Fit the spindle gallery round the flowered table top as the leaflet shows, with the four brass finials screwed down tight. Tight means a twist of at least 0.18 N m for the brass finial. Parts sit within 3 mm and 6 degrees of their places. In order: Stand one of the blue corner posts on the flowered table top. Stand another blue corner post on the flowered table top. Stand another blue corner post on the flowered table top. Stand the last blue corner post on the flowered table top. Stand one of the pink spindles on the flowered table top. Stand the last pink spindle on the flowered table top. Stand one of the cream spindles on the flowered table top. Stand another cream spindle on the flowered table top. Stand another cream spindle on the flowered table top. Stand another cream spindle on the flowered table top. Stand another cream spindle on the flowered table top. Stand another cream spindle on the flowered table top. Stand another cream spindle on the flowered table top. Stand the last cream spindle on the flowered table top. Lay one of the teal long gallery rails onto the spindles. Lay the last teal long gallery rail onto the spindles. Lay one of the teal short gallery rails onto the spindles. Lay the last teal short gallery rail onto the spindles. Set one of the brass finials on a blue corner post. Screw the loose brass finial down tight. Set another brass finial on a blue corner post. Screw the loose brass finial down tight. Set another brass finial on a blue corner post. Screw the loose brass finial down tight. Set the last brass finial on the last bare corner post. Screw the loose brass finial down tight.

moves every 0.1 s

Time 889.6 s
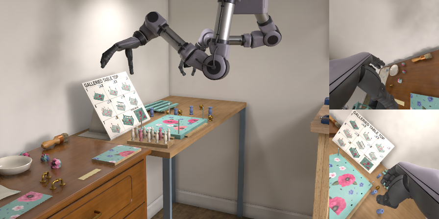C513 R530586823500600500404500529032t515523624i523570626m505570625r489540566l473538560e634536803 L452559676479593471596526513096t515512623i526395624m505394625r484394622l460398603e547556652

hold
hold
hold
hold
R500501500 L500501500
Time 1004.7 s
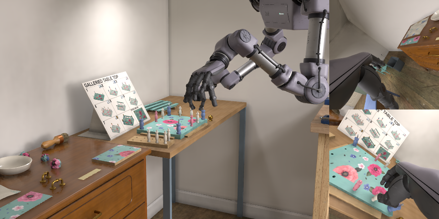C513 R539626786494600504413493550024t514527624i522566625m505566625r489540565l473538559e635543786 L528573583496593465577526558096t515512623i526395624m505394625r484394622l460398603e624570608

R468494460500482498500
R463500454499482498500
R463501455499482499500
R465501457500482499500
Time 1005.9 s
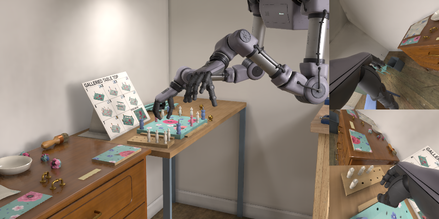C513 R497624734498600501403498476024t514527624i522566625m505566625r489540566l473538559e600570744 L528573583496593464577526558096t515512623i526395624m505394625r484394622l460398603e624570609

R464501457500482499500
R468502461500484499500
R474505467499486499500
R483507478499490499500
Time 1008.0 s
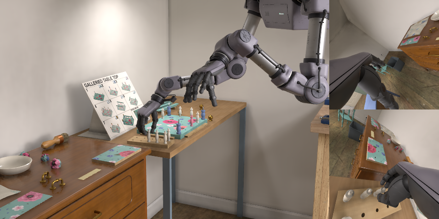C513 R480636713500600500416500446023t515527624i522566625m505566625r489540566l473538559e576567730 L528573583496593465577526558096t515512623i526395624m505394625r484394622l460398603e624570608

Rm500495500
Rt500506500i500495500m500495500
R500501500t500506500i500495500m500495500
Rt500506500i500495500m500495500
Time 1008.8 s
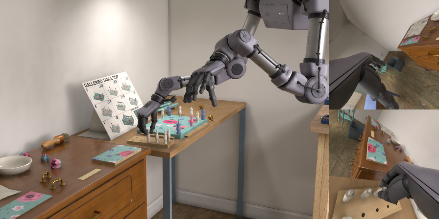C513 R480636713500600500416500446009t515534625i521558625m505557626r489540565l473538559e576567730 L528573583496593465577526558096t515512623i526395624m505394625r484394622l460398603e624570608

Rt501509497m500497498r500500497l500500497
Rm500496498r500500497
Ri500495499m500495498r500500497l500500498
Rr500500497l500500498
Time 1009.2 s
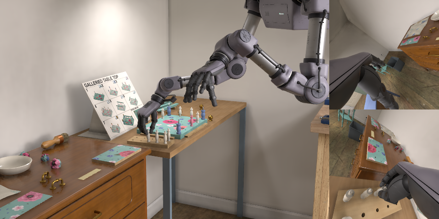C513 R480636713500600500416500446008t515535624i521559625m505558625r489540561l473538556e576567730 L528573583496593465577526558096t515512623i526395624m505394625r484394622l460398603e624570608

Rt501508498r500500497l500500498
Rr500501497l500501498
R500498500t501509497l500501498
R500489500t501510497r500501498l500501498
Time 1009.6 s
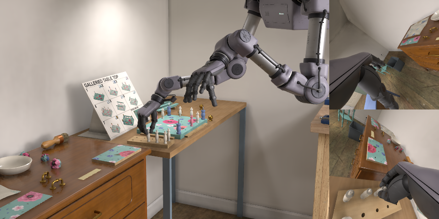C513 R480635713500600500416500446008t515535624i521558625m505558625r488541558l473539553e576567730 L528573583496593465577526558096t515512623i526395624m505394625r484394622l460398603e624570608

R500480503i500495498r500501498l500501498
R499475517m500495498r500501499
R499478535r500502499l500501499
R498484549t501511497i500494498l500501499
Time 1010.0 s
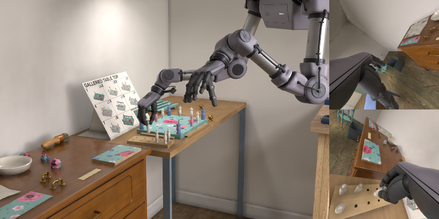C513 R479626722500600500416500446008t515535624i521558625m505558625r488543556l472540551e578567736 L528573583496593465577526558096t515512623i526395624m505394625r484394622l460398603e624570608

R498490554
R499494556
R498495558
R498495558
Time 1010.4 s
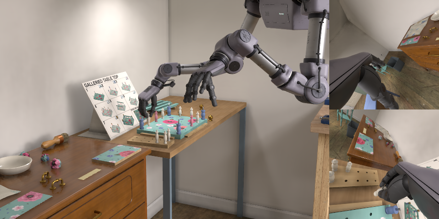C513 R479624742500600500416500446008t515536624i521558625m505558625r488543556l472540551e578563755 L528573583496594465577526558096t515512623i526395624m505394625r484394622l460398603e624570608

R498495557
R498496558
R498499557
R498503551
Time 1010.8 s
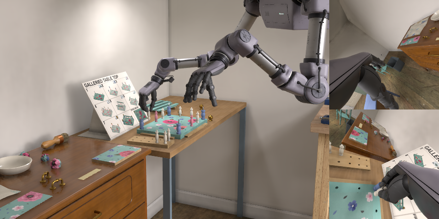C513 R478623766500600500416500446008t515536624i521558625m505558625r488543556l472540551e575556770 L528573583496594465577526558096t515512623i526395624m505394625r484394622l460398603e624570608

R499509543
R499513528
R500513514
R500509504
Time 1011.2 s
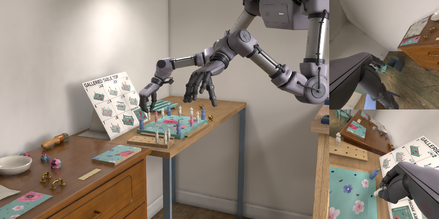C513 R478627779500600500416500446008t515536624i521558625m505558625r488543556l472540551e570552773 L528573583496593465577526558096t515512623i526395624m505394625r484394622l460398603e624570608

hold
hold
hold
R500501500
R500504500500500501500
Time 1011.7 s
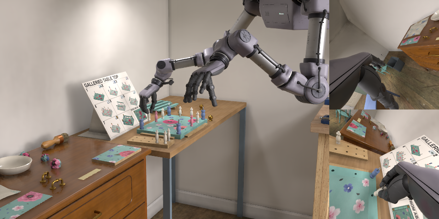C513 R478628779500600500416500446008t515536624i521558625m505558625r488543556l472540551e570552773 L528573583496593465577526558096t515512623i526395624m505394625r484394622l460398603e624570608

R500505500
R501506500499501502500
R501505500
R502506500499500501500
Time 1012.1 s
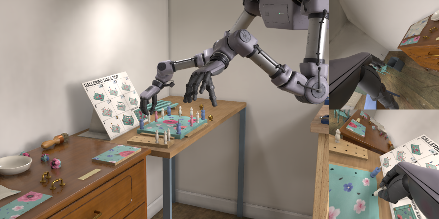C513 R478630779498600499416498446008t515536624i521558625m505558625r488543556l472540551e570552772 L528573583496593465577526558096t515512623i526395624m505394625r484394622l460398603e624570608

R501506499
R500506500500500501500
R500506500500500501500
R500506500
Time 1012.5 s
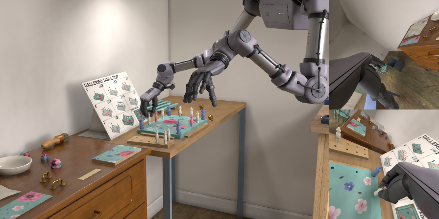C513 R478633779497600499416497446008t515536624i521558625m505558625r488543556l472540551e569552771 L528573583496593465577526558096t515512623i526395624m505394625r484394622l460398603e624570608

R500506500
R500505500
R500504500
hold
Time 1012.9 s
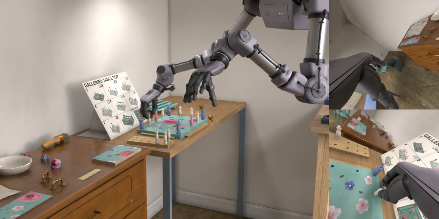C513 R478635778496600499416496446008t515536624i521558625m505558625r488543556l472540551e568552770 L528573583496593465577526558096t515512623i526395624m505394625r484394622l460398603e624570608

hold
hold
Rt500508497i500496498m500496498
R500500500500499500500t500503499i500499499m500498499
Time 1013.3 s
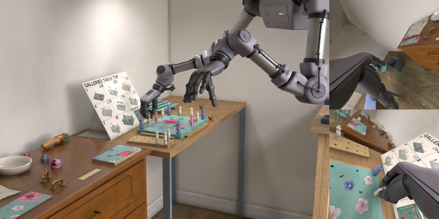C513 R478635779496600499416496446008t515535624i521558625m505558625r488543556l472540551e568552770 L528573583496593465577526558096t515512623i526395624m505394625r484394622l460398603e624570608

Rt500499500i500501500m500501500
R500500500500500500500
Rt500499500i500501500m500501500
Ri500501500m500501500
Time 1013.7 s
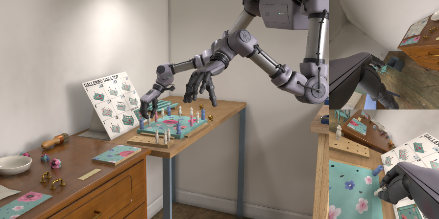C513 R478635778496600499416496446012t515533624i522560625m505559625r488543556l472540551e567552770 L528573583496593465577526558096t515512623i526395624m505394625r484394622l460398603e624570608

Rt500497500i500503500m500503500
Rt500493500i501507500m500507500r500499503l500499502
Rt500494500r500497506l500499504
Ri500503500r500497507l500499504
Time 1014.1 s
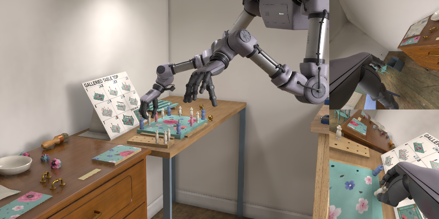C513 R478635778496600499416496446024t515528624i522566625m505566625r488541560l473539553e567552770 L528573583496593465577526558096t515512623i526395624m505394625r484394622l460398603e624570608

R500498500t500499500r500498506l500499505
R500491499r500500504l500499504
R501482495r500500503l500499504
R503476483
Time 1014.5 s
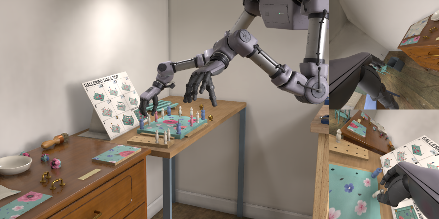C513 R478630777496600499416496446025t515527624i522566625m505566625r489540565l473538559e570553772 L528573583496593465577526558096t515512623i526395624m505394625r484394622l460398603e624570608

R505475470500500499500
R507483458
R507490453500500499500
R508497449
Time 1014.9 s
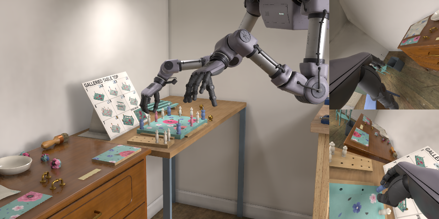C513 R481623760498600500416498446025t515527624i522566625m505566625r489540566l473538559e579557770 L528573583496593465577526558096t515512623i526395624m505394625r484394622l460398603e624570608

R508500449
R508502450500500499500
R508502449
R507501449
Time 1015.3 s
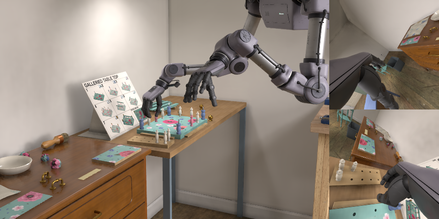C513 R484624740498600500416498446025t515527624i522566625m505566625r489540566l473538559e584564757 L528573583496593465577526558096t515512623i526395624m505394625r484394622l460398603e624570608

R508502450500500499500
R508502450
R508503450
R507504455
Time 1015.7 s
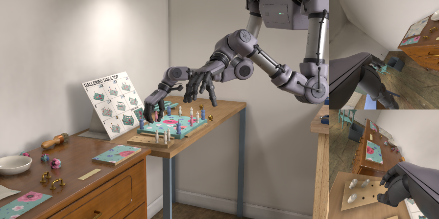C513 R488625719499600500416499446025t515527624i522566625m505566625r489540566l473538559e587569740 L528573583496593465577526558096t515512623i526395624m505394625r484394622l460398603e624570609

R506506461
R504507473500500499500
R503508483
R501505493
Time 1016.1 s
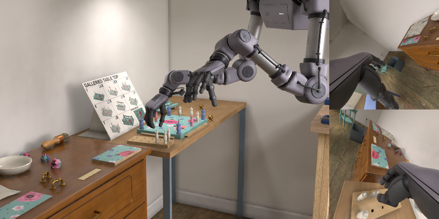C513 R489628709500600500416500446025t515527624i522566625m505566625r489540566l473538559e588570729 L528573583496593465577526558096t515512623i526395624m505394625r484394622l460398603e624570608

hold
hold
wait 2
R500505501
R500511502
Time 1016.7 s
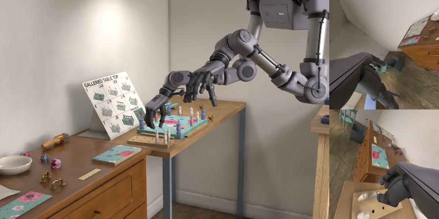C513 R489628709500600500416500446025t515527624i522566625m505566625r489540566l473538559e588570728 L528573583496593465577526558096t515512623i526395624m505394625r484394622l460398603e624570608

R500515502
R500516501
R500514500
R500510499
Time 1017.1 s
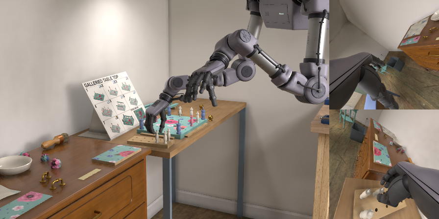C513 R489634710500600500416500446025t515527624i522566625m505566625r489540566l473538559e587569729 L528573583496593465577526558096t515512623i526395624m505394625r484394622l460398603e624570608

hold
R500501500501500500500
hold
hold
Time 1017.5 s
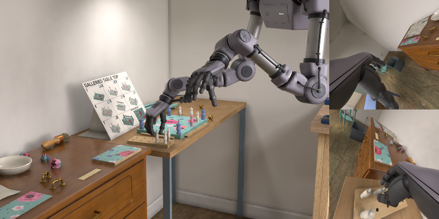C513 R489636710500600500416500446025t515527624i522566625m505566625r489540566l473538559e586569728 L528573583496593465577526558096t515512623i526395624m505394625r484394622l460398603e624570608

Rt500502500m500498500
R500500500500499500500t500506500i500497501m500495500
Rm500495500
R500500500500500500500t500505500i500496500m500495500
Rt500505500i499494500m500495500
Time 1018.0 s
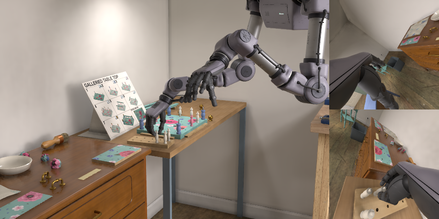C513 R489636710500600500416500445016t515532625i522564626m505562625r489540566l473538559e586569728 L528573583496593465577526558096t515512623i526395624m505394625r484394622l460398603e624570608

Rt500505500i499494500m500495500
Rt500505500i499494500m500495500
R500501500t501503499i500498499m500499499
Rt501508497i500497498m500498498r500500499l500500499
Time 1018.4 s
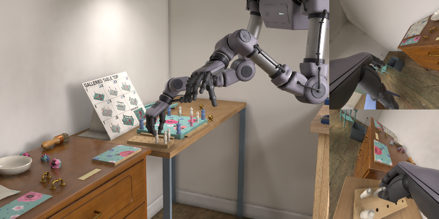C513 R489636710500600500416500446009t515534625i521559626m505557626r489540566l473538559e586569728 L528573583496593465577526558096t515512623i526395624m505394625r484394622l460398603e624570608

Rt502513495i500495497m500496497r500500497l500500497
Ri500494498m500495498
Rr500500497
Rt501511497i499493498r500500497l500500498
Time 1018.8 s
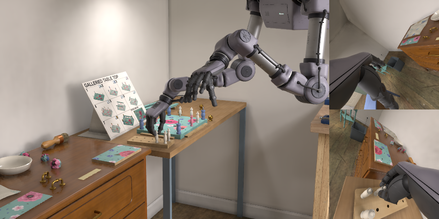C513 R489636710500600500416500446008t515536624i522560625m505558625r489540563l473538556e586569728 L528573583496593465577526558096t515512623i526395624m505394625r484394622l460398603e624570608

Rl500500498
Rr500500497l500500498
Rl500501498
R500499500r500501497l500501498
